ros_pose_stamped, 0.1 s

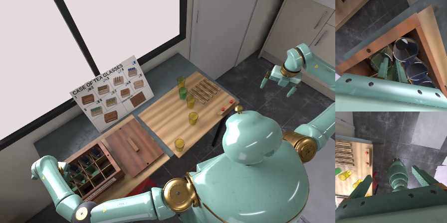R 341 -361 317, 1 0 -100, -74 -67 -1, 110. L 360 705 96, -6 3 -100, 90 -43 -7, 18. Base. Camera -18 280 1066, 50 -15 -85, -35 -93 -5
right_pose: {position: {x: 0.3408, y: -0.3609, z: 0.3166}, orientation: {x: -0.914, y: 0.405, z: -0.003, w: 0.004}}
right_gripper: {position: 0.1100}
left_pose: {position: {x: 0.3599, y: 0.7047, z: 0.0964}, orientation: {x: -0.846, y: -0.531, z: 0.019, w: 0.030}}
left_gripper: {position: 0.0179}
base: {forward: 0.0000, left: 0.0000, turn_left: 0.000}

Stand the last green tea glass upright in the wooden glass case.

right_pose: {position: {x: 0.3407, y: -0.3611, z: 0.3166}, orientation: {x: -0.914, y: 0.405, z: -0.003, w: 0.004}}
left_pose: {position: {x: 0.3606, y: 0.7017, z: 0.1189}, orientation: {x: -0.846, y: -0.532, z: 0.019, w: 0.030}}
